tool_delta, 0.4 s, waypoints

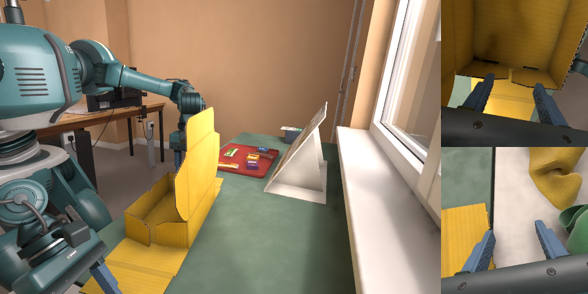R -167 363 277, 55 82 -17, -22 -6 -97, 61. L -85 302 693, -1 100 0, -96 -1 28, 59. Base. Camera 380, 1 30 95, 100 -3 0

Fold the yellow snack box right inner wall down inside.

R503495497509499505501 L500499514501500500499 B500500500
